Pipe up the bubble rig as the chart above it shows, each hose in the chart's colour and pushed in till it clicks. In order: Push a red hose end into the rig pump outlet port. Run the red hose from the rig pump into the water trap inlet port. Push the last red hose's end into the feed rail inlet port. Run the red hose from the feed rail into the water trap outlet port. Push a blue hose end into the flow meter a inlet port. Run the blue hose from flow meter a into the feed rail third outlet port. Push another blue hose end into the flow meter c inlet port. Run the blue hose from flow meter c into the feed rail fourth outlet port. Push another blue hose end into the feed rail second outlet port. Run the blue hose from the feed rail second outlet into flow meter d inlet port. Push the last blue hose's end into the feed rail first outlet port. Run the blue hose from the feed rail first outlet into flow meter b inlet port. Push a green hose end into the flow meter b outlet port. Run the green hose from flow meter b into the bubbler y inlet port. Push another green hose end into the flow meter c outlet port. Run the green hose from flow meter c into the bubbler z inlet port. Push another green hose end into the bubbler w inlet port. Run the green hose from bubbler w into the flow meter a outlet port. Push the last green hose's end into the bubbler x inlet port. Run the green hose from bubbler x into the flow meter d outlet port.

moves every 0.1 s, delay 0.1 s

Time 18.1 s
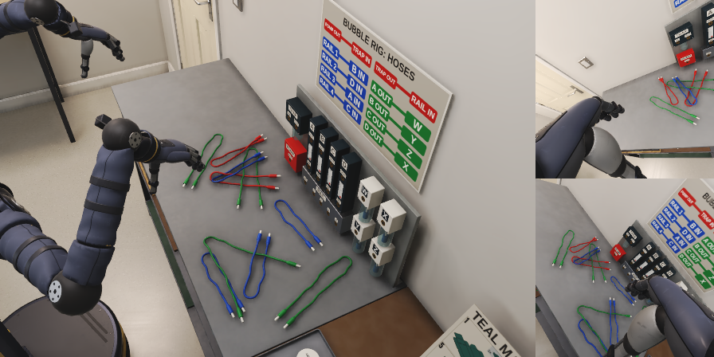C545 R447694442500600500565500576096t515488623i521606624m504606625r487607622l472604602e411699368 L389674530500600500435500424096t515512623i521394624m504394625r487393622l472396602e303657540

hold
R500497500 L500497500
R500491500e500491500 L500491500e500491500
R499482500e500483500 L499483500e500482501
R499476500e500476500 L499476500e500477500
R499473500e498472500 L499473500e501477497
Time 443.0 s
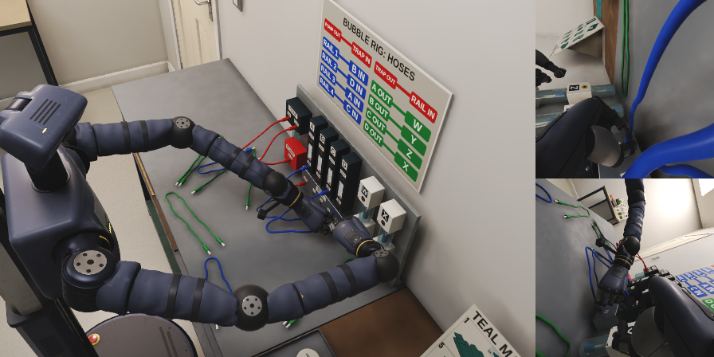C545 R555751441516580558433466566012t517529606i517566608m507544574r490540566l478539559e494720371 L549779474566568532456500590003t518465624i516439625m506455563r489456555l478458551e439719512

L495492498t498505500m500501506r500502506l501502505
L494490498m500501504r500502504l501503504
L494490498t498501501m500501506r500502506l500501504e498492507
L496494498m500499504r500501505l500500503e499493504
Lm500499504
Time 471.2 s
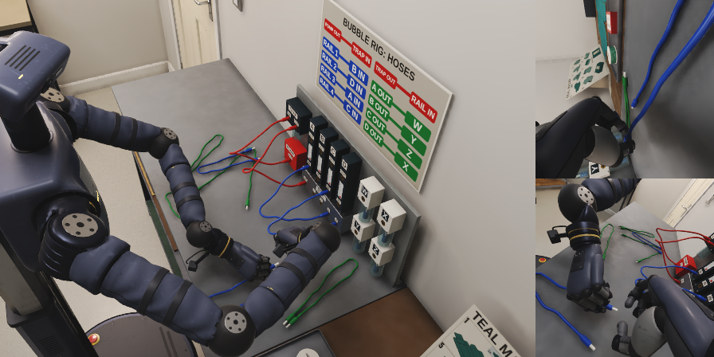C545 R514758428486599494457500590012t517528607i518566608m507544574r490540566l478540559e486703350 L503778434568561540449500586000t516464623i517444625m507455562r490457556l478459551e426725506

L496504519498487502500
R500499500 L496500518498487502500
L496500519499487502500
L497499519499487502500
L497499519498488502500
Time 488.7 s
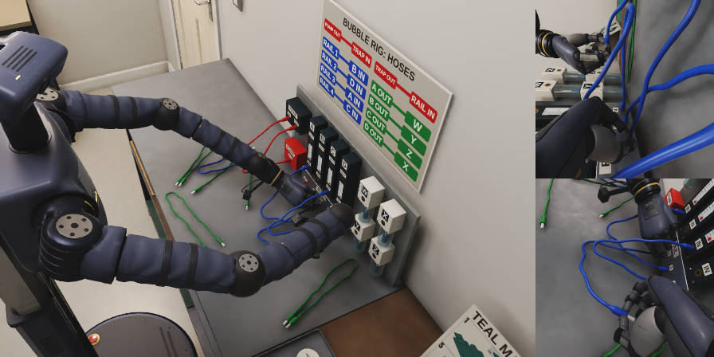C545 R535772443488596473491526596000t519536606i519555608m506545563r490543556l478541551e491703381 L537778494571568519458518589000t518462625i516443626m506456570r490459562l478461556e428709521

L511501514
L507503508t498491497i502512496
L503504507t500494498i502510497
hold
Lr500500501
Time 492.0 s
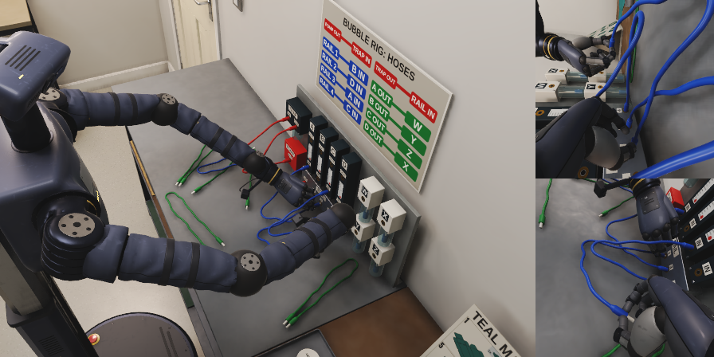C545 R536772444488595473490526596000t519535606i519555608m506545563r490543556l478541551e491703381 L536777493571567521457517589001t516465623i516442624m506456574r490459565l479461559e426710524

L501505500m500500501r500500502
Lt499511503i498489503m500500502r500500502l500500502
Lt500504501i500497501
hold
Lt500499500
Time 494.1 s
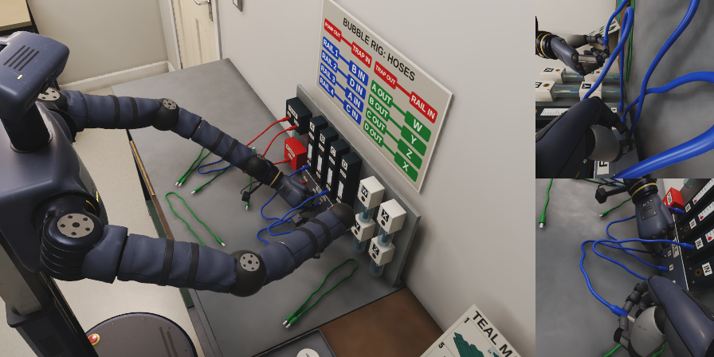C545 R535772444488595473490526596000t519536606i519555608m506545563r490543556l478541551e491703381 L537779494571567521457518589000t516462625i517445626m507456566r490460558l479460553e427710522

L506500506m500499498l500499499
Lr499499499l500499499
hold
hold
L506500507t505459476i509542473r500498499
L507499509
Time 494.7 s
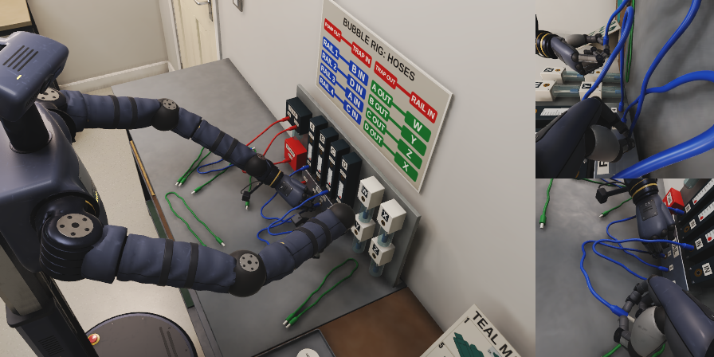C545 R535772444488595473490526596000t519536606i519555608m506545563r490543556l478541551e491703381 L537779494571568520457518589000t516461625i516445626m507455563r490458557l478458551e427710521

L508499510
L510499511
L511500513
L512500514
L512500515
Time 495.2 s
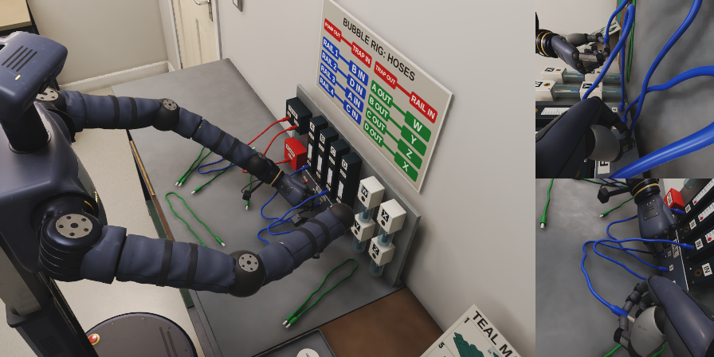C545 R535772443488596473491526596000t519536606i519555608m506545563r490543556l478541551e491703381 L537779494571568519458518589000t517460624i517444626m507455563r490457556l478458551e428710520

L513500516
hold
hold
hold
hold
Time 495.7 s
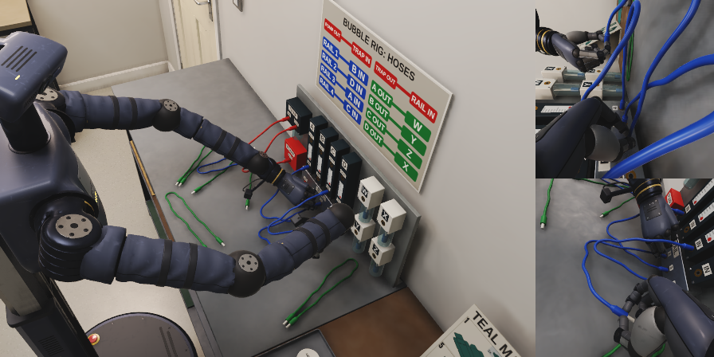C545 R535772443488596473491526596000t519536606i519555608m506545563r490543556l478541551e491703381 L538779495571568519459518589000t517460624i517444627m507455563r490457556l478458551e429709519

hold
L505501508t503464480i507539477r500500501
L501501504t500481491i503522489m500501504r500501502l501502502
L500502502t498503499i499499498m500500506r500501505l501503505
L499501501t498511500i498491499m500502508r500502505l501502507
Lt498513500i498490499m500500507
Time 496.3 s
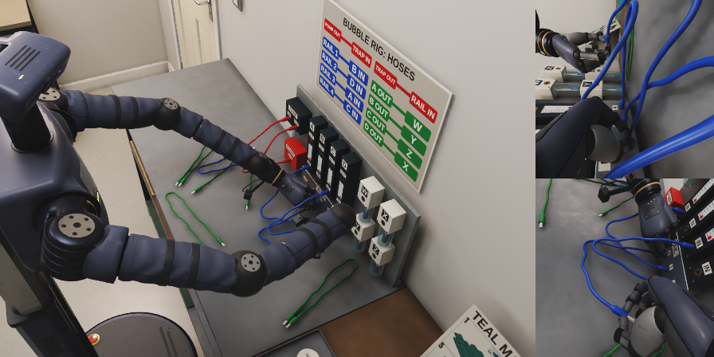C545 R536772444487595473490526596000t519536606i519555608m506545563r490543556l478541551e492703381 L538779495571567521457518589000t516462624i517442626m507456568r490458560l479461555e428710521

L498499500i498491499m500501504r500500502l500500503
L494493497t500503500i499496500m500500502r500500502
L489485495i500500501r500500502l500500501
L483476492i500502501r500500502
L475471488i500502500r500500502
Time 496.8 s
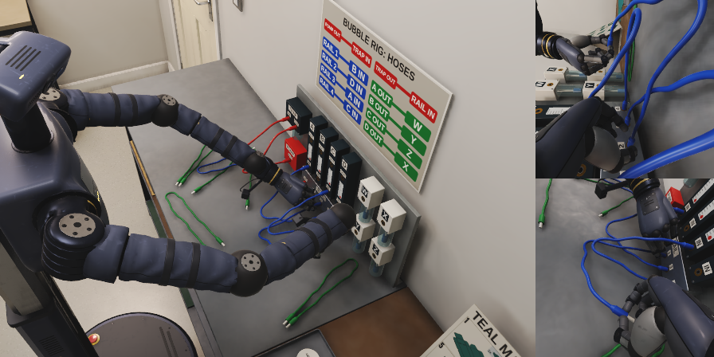C545 R536772444487595473490526596000t519536606i519555608m506545563r490543556l478541551e492703381 L536776494571567521457517589013t515473624i515432625m507457574r490459564l479461559e425708526

L468469485
L464469483m499499501r500501501
L463468481
L462469481
L460472480503500501500
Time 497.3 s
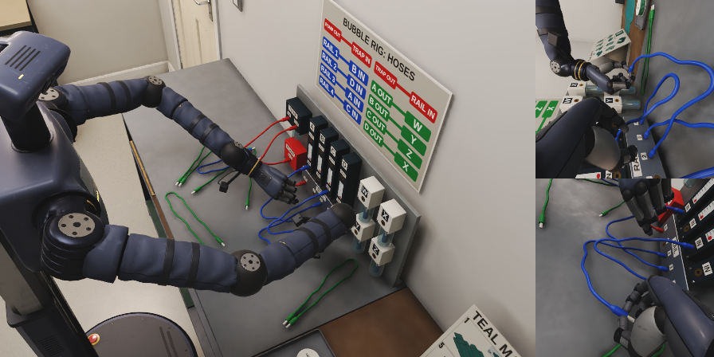C545 R535772444487595473490526596000t519536606i519555608m506545563r490543556l478541551e491703381 L517758485571567521457517588012t515472624i515434625m506456575r490460566l479461559e412701543

L460476480505500503500
L466484481508501504500e501479506
L473493485509501505500e507479501
L482498489508500504500
L489500494505500503500
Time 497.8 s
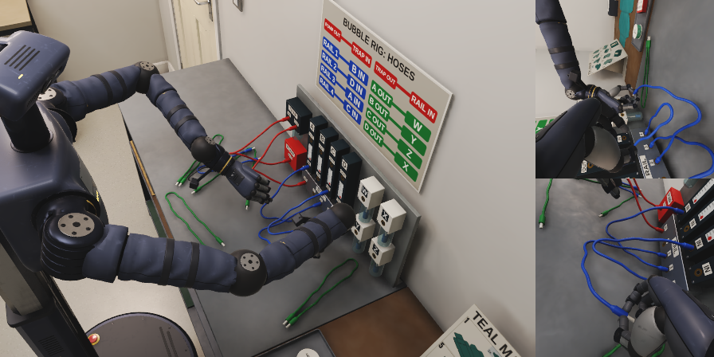C545 R535772444488595473490526596000t519536606i519555608m506545563r490543556l478541551e491703381 L500749477568568528457506590012t515472624i515434625m506456575r490460566l479461559e411694546

L495501497502500502500
hold
hold
hold
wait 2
R499500501501498500500 L502501495
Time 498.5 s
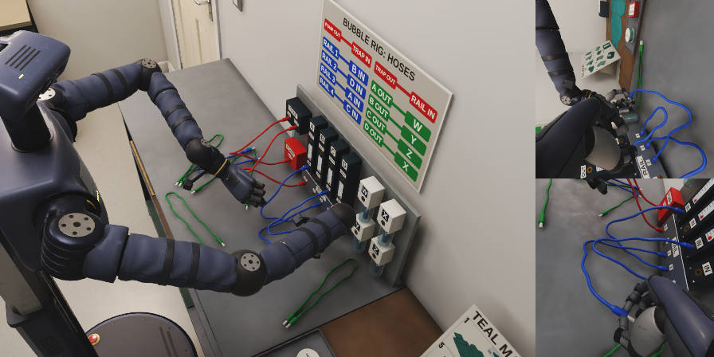C545 R536772444488595473490526596000t519536606i519555608m506545563r490543556l478541551e491703381 L497749475566568531456501590012t515472624i515434625m506456575r490460566l479461559e412692545

R497499501503496501500 L506503490
R495499502505494501500 L510506483
R495499502506493501500 L514508477
R494499504507491501500 L517509471
R493499505508489502500 L519510468
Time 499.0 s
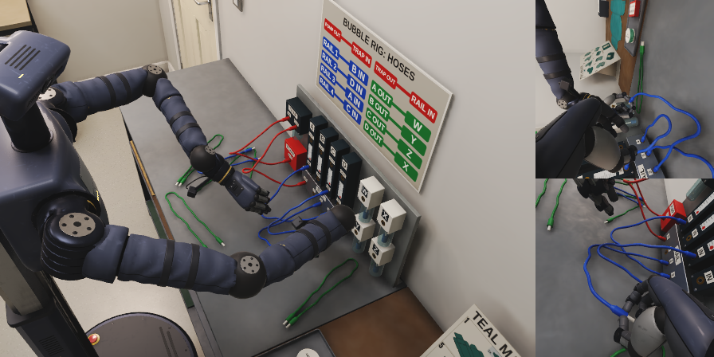C545 R534772445488597478482520596000t519536606i519555608m506545563r490543556l478541551e491704380 L501751469566569531456501590012t515472624i515434625m506456575r490460566l479461559e418695540

R492499505509488503500 L520512466
R491499504508488503500 L520512467e523510467
R493499504507490503500 L517510471e519506471
R495499504506492502500 L513508476
R496499503504494502500 L509506483
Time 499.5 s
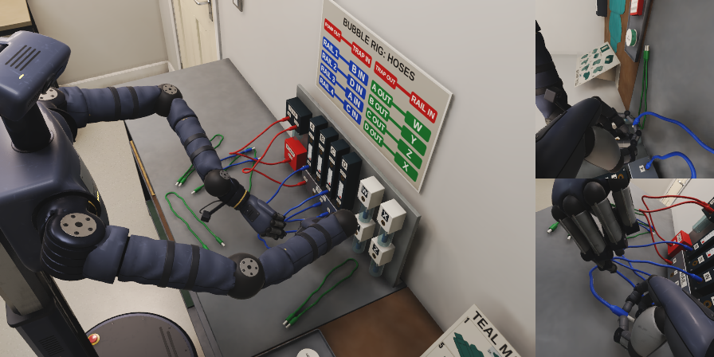C545 R530772448487599490463505593000t519536606i519555608m506545563r490543556l478541551e490707382 L512757452566568532456500590012t515472624i515434625m506456575r490460566l479461559e430700524

R496500502502496501500t500514492 L506503490
R498500501501498501500 L503501495
hold
R500499500 L499500500
hold
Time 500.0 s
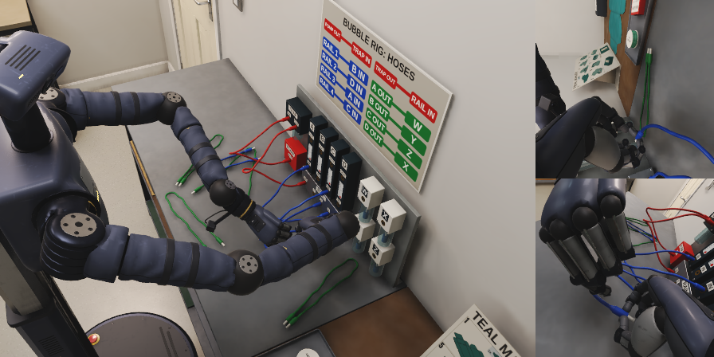C545 R529772449486599493457500590000t518536606i519555608m506545563r490543556l478541551e490707384 L515759446566568532456501590012t515472624i515434625m506456575r490460566l479461559e433702518

hold
hold
L503503499501500499500
L508506498502500498500
L513510496502501496500
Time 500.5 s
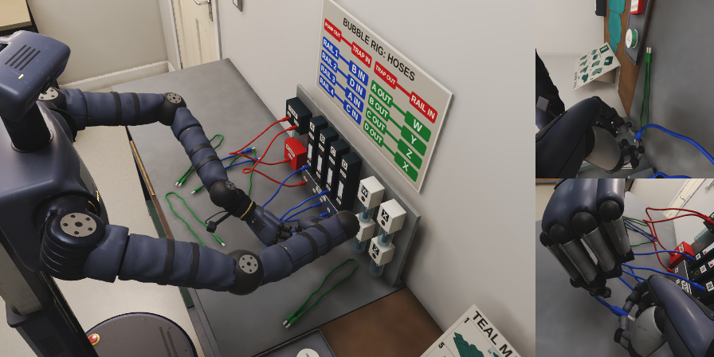C545 R529771449486599493457500590000t518536606i519555608m506545563r490543556l478541551e490707384 L516760446566568532456500590012t515472624i515434625m506456575r490460566l479461559e433703518

L516513496502501495500
L515515498
L512515501501501498500
L507511502
L503506501
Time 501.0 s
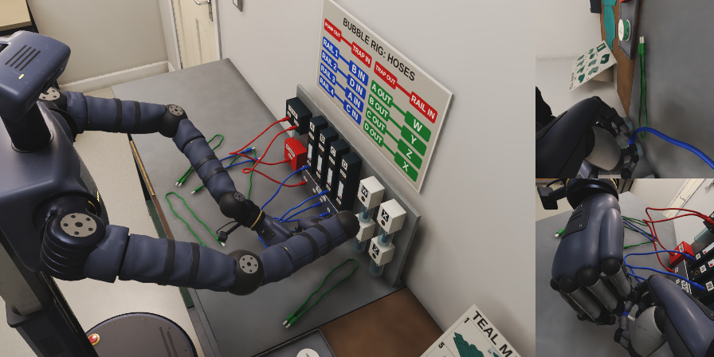C545 R529772449486599493457500590000t518536606i519555608m506545563r490543556l478541551e490707384 L523767445570563533458500591012t515472624i515434625m506456575r490460566l479461559e434708512

L501502500
hold
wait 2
L500500501t500496500i501505500
hold
L500500501t500496500i500505500
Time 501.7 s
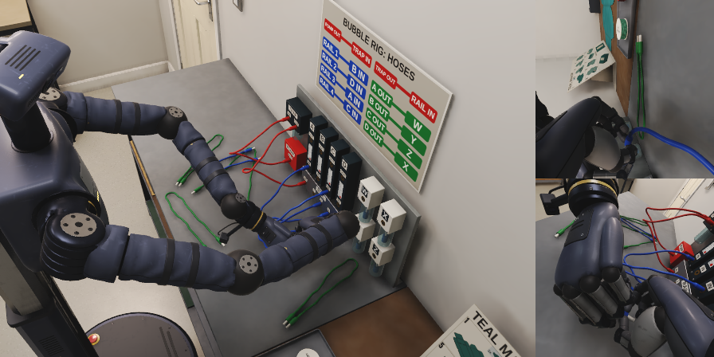C545 R529772449486599493457500590000t518536606i519555608m506545563r490543556l478541551e490707384 L524768446571563533458500591011t515472624i515435626m506456575r490460566l479461559e433710511

Lt500496500i500505500
Li500505500
Lt500496500i500502500
Lt500496500i500500499
Lt500499500i501504499m500500499
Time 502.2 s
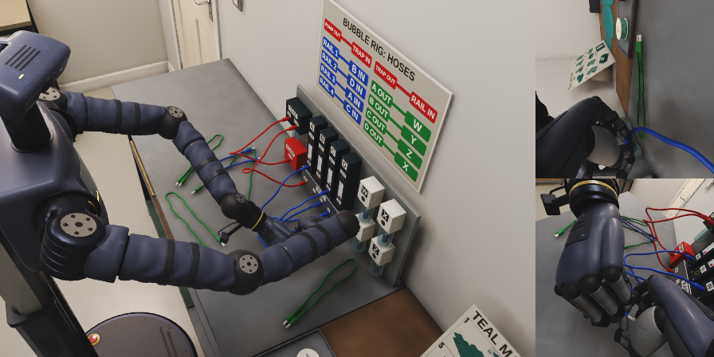C545 R529772449486599493457500590000t518536606i519555608m506545563r490543556l478541551e490707384 L524768446571563533458500591002t516466624i516441626m506456575r490460566l479461559e433710511

Lt500496499i501509498m500500498r500500499l500500499
Lt500492497i502513496m501500497r500500497l501500497
Lt501487495i503515494m501500497
Lt502479491i504523490m500500497r500500497l501499497
Lt503474489i505527487m500500497r500500497
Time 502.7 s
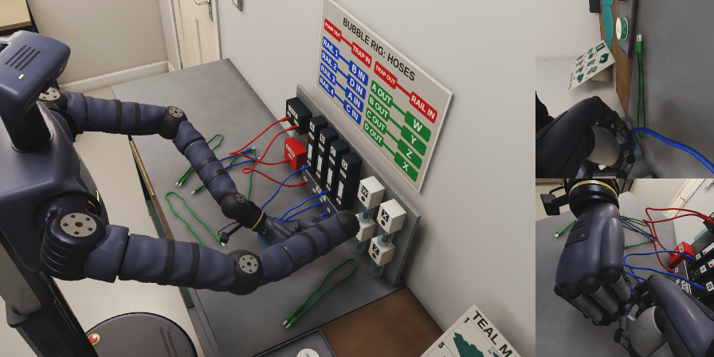C545 R529772449486599493457500590000t518536606i519555608m506545563r490543556l478541551e490707384 L524768446571563533458500591000t516465624i517443625m507456571r490460563l479461557e433709511

Lm500500497r500500497l500500498
Li505528486m500500497r500500497l500500498
Lt503474489m500500497l500500498
Li505527487m500500497r500499497l500499498
Rt500510495i503488492
Rt500504499i501496498 Lm500500497l500499499
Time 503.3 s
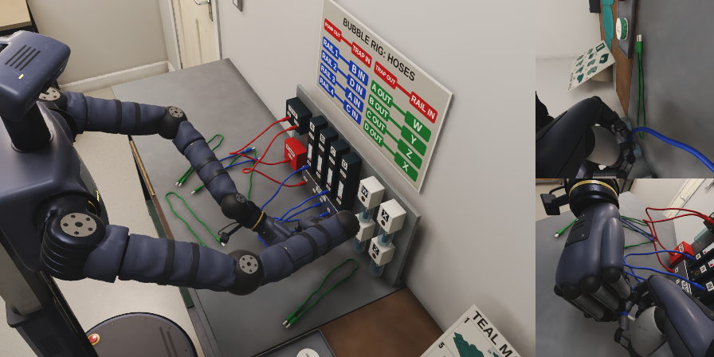C545 R529772449486599493457500590000t518536606i519556608m506545563r490543556l478541551e490707384 L524768446571563533458500591000t516464624i516444626m507456566r490459557l479460552e433710511

Rt500499500i500501500 Lt502482493i503520491r499499499l500499499
Rt500498500i500502500 Lt501489496i502513495m500499498l500499499
Rt500497501i500502500 Li499513495r500499499l500499499
Rt500496501i500504500 Lr500499499
Rt499493499i499509499m500499505r500498503l500499501 Lt503488496i500512495r500498499
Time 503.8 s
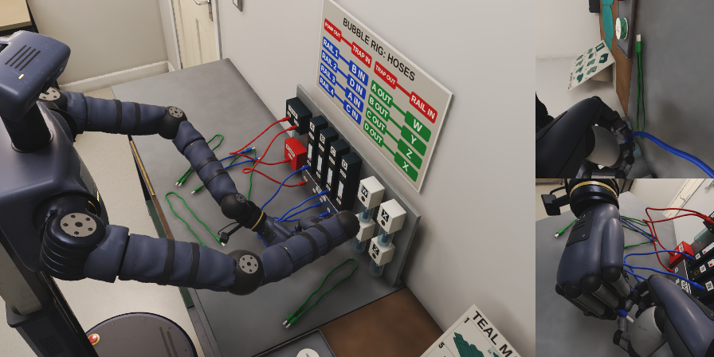C545 R529771449486599493457500590005t518532607i518558608m506545563r490543556l478541551e490707384 L524768446571563533458500591001t515465624i517444625m507455563r490458556l478458551e433710511

Rt499496499i498510500m500499506r500499503l500498505
Rt499499499i498508500m500500506r500498506l501498505 L500500500
Ri500502500m500500506r500499505l500500502
Ri500498500m500500505r500500504l501499503
Rr500500502
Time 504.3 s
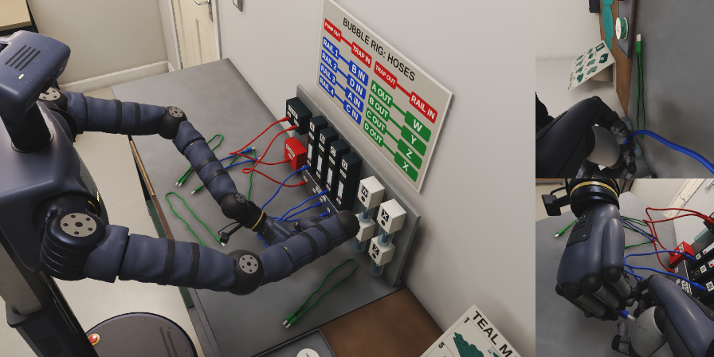C545 R529772449486599493457500590013t517528606i517568608m506544571r490541563l478540556e490707384 L524768446571563533458500591001t515466624i516444625m507455563r490457556l478458551e433710511

R500499500i500498500m500500502r500500502
R502493501l500500501
R504486501r500500501
R507478499500500499500l500501501
R510473494501500497500 Lt504487496i502511496
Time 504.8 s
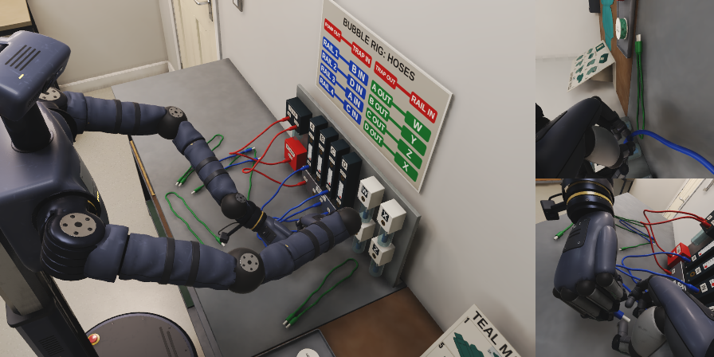C545 R530766449486599493457500590012t517528606i517566608m507544574r490541565l479539559e491705384 L524768446571563533458500591001t515466624i516444625m507455563r490457556l478458551e433710511

R515478478503500494500
R518486462504500492500e502493460 L500499500
R520490454506499490500e499494455 L502497504
R521488457508498489500e496495459 L504494509499499501500
R518484472510496490500 L506490517499499502500
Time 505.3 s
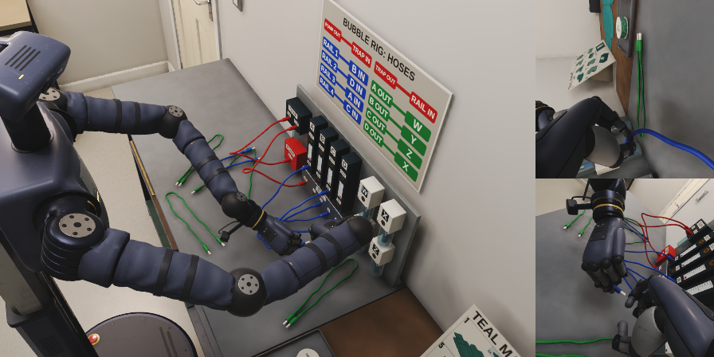C545 R540758433500600501456499590012t517528606i517566608m507544574r490541566l479539559e492701369 L525768447571563533458500591001t516466624i516444625m507455563r490457556l478458551e433709512

R515479489512494491500 L509486524499499502500
R512476503514493492500 L512483530499500503500
R511475510515493493500 L515482534498500503500
R510475512515492494500 L520483533498499503500t502485495i502512496
R510475513515493494500 L524488530t502486496i502511497
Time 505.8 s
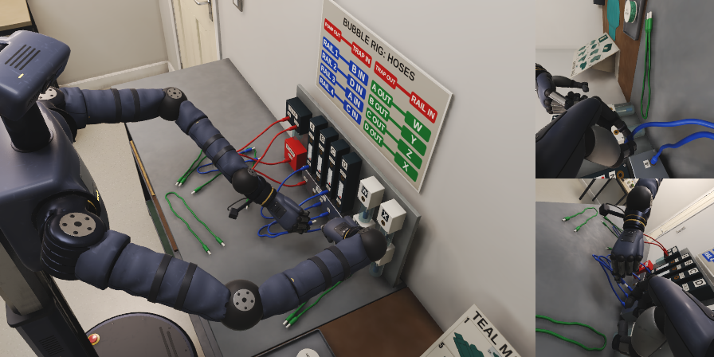C545 R548746432514596526445485582012t517528606i517566608m507544574r490541566l479539559e491700361 L530760462567567532457500590001t517466624i516444625m507455563r490457556l478458551e434698518

R511475513515494495500 L525494523t501487496i501511496
R511475513515494496500 L523499516500500501500i501513495
R510478512514495496500 L518500510i502513495
R508483510512496497500 L512499506
R505487507508497498500 L505500503
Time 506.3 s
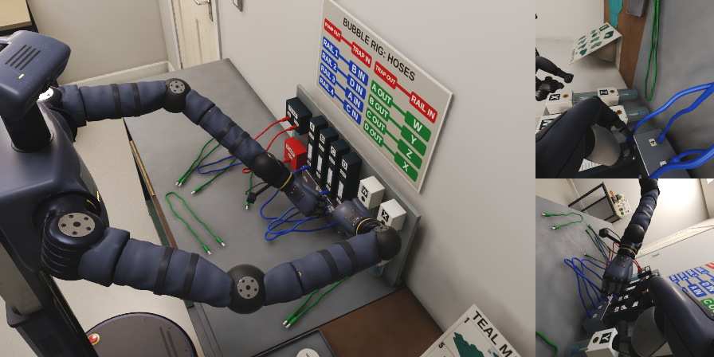C545 R553733439517583552435469569012t517528606i517566608m507544574r490541566l479539559e492698369 L542758472566568532456500590001t517465624i516443626m507455563r490457556l478458551e439688514

R503491505505498499500
R501496503
hold
hold
R500500499
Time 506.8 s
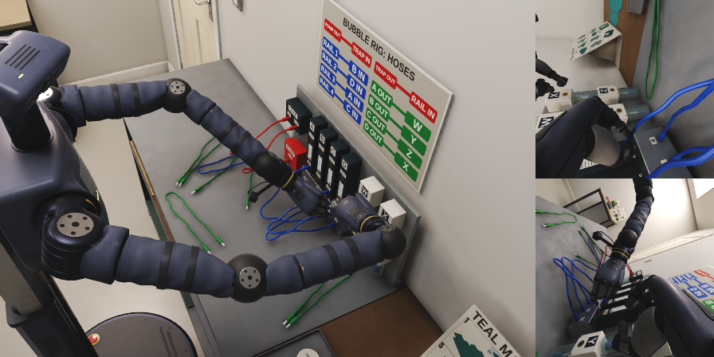C545 R555730442516580558433466565012t517528606i517566608m507544574r490541566l479539559e493697374 L543758472566568532456500590001t517465624i516443626m507455563r490457556l478458551e440687512

L500500500
L503501500
L506502499
L507501500
L506500502
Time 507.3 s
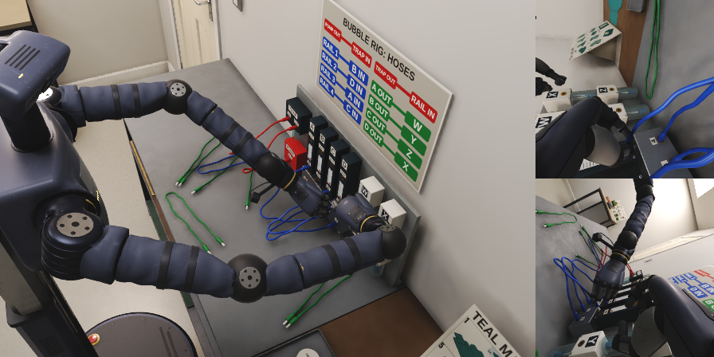C545 R555730441516580558433466566012t517528606i517566608m507544574r490541566l479539559e493697374 L544759472566568532456500590001t517465624i516443626m507455563r490457556l478458551e441687510

L505500503
L504500502
L503499502
L503499501t500488496
hold
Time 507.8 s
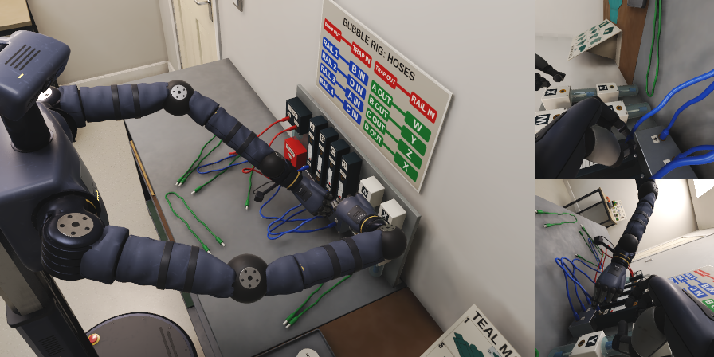C545 R555730441516580558433466566012t517528606i517566608m507544574r490541566l479539559e493697374 L547759473566569532456500590001t517465624i516443626m507455563r490457556l478458551e442684506

L502500502t499485494i502515494
Lt499482493i503518493
Lt500480492i504520491
L501500501t500482493i503518492
Lt500488496i502512495
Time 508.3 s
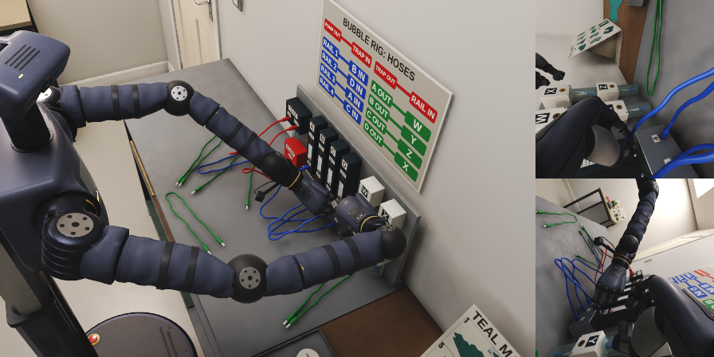C545 R555730441516580558433466566012t517528606i517566608m507544574r490541566l479539559e493697374 L547759473566569532456500590000t516464624i516444625m507455563r490457556l478458551e443684505

Lt500485495i503515495
Lt500483494i503518493
Lt500487496i503514495
L501498502t500484494i503517493
L501496503t501480492i504520491
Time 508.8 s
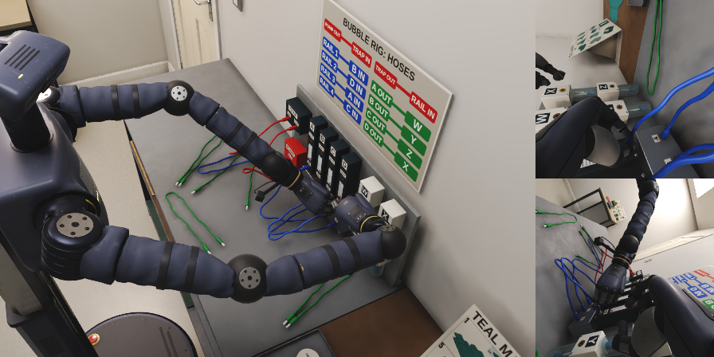C545 R555730441516580558433466566012t517528606i517566608m507544574r490541566l479539559e493697374 L547758473566568532456500590001t516465624i517444626m507455563r490457556l478458551e443683505

L502497503t501476490i504523489
L503499504t501473488i505526487
L504499504t502470486i506529485
L505499506t502468484i506532482
L505500506i506532482
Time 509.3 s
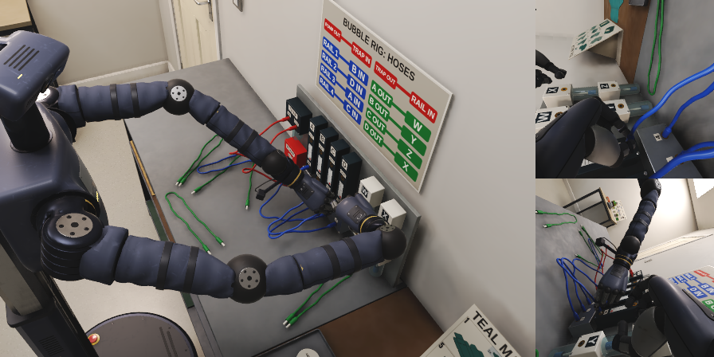C545 R555730441516580558433466566012t517528606i517566608m507544574r490541566l479539559e493697374 L548757474566569531457500590000t517464624i516444625m507455563r490457556l478458551e444681502

L505500506
hold
L504499505
hold
hold
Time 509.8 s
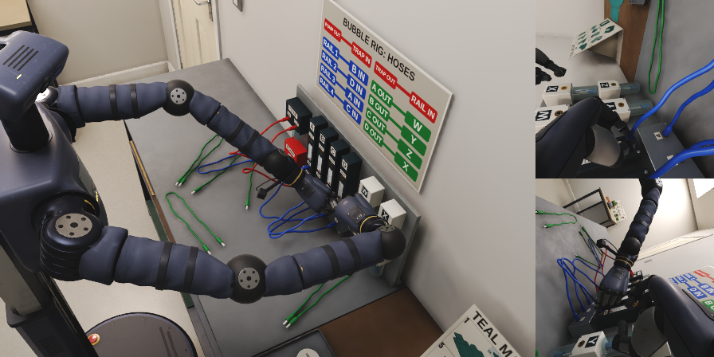C545 R554730441516580558433466566012t517528606i517566608m507544574r490541566l479539559e493697374 L549757474566569531457500590000t517463623i517444625m507455563r490457556l478458551e444680500

hold
L501500503t501476490i504525488
L500500501t500491497i501509497
L499501500t500501500i500499500
Lt500502500i500498500
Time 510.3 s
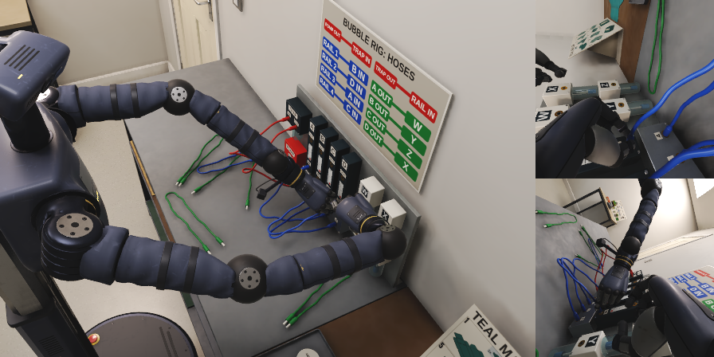C545 R555730441516580558433466566012t517528606i517566608m507544574r490541566l479539559e493697374 L549757474566569532457500590001t517465624i517443626m507455563r490457556l478458551e444681502

Lt500503500i500497500
L499499499t500503500i500497500
L497497498t499505500i499494499m500502503r500502504l500502504
L494494499m500501503l500501503
L493492499i499497500m500501507r500502506l501502505
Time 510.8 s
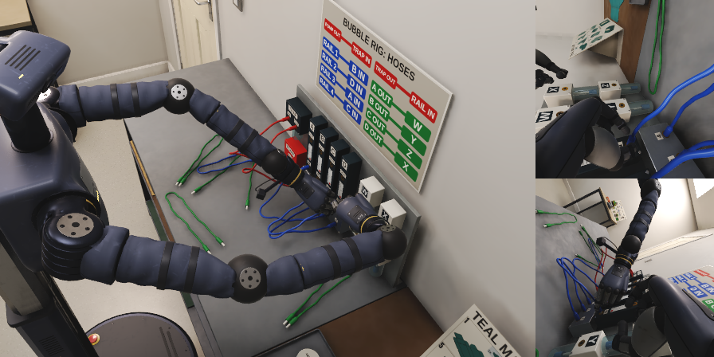C545 R555730441516580558433466566012t517528606i517566608m507544574r490541566l479539559e493697374 L548756474566568532456500590008t516470624i516437625m507456565r490458558l478459553e443681504

L494491498m500500505l501500503e494505516
L496494498r500500504l500500503e496506511
Lt499500501m500500502r500500502l500500502e499503504
Lm500500502r500500502
Lm500500502r500500502l500500501
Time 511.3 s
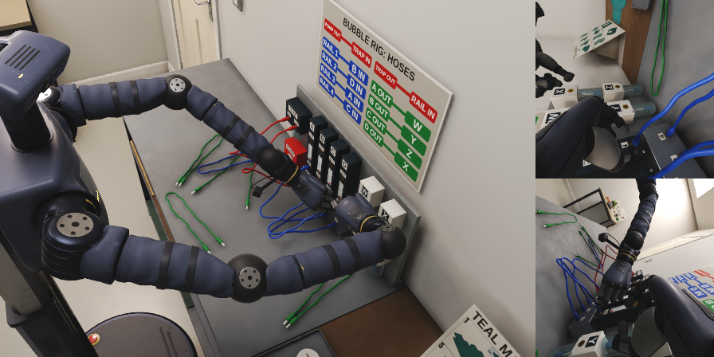C545 R555730441516580558433466566012t517528606i517566608m507544574r490541566l479539559e493697374 L546754473566568532456500590011t515471624i516435626m507456571r490459564l478460558e441683510

Lt500499500i500501500m499500503r500501502l501501502
L500502501t500494499i500506499m500500502r500501500l501501501
L501505501t500499500i500501500m500500502r500500501
L501509501
L501511500l500500501
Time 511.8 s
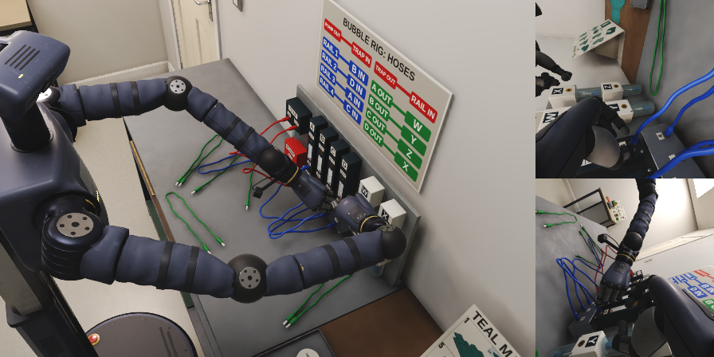C545 R555730441516580558433466566012t517528606i517566608m507544574r490541566l479539559e493697374 L546755474566568532456500590006t515469624i516438625m507457574r490460566l479461559e441683509

L501510500
L500505501
L500502501
hold
hold
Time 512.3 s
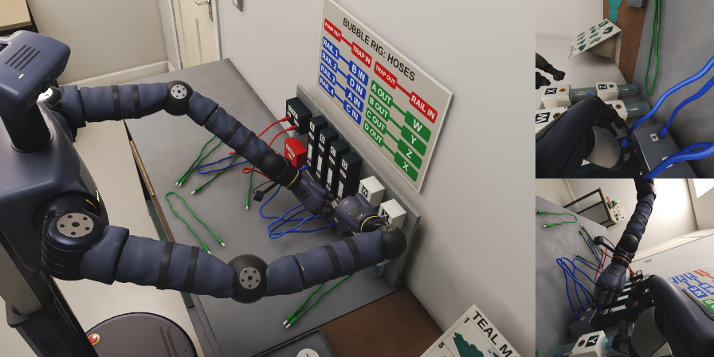C545 R555730441516580558433466566012t517528606i517566608m507544574r490541566l479539559e493697374 L546759474566568532456500590008t515470625i516437625m506457574r490459566l479461560e442686508

hold
Lt500494500i500505500
L499499500e497506505
Lt500494500i500506500e497506505
Lt500494500i501506500
Lt500495500i501504500
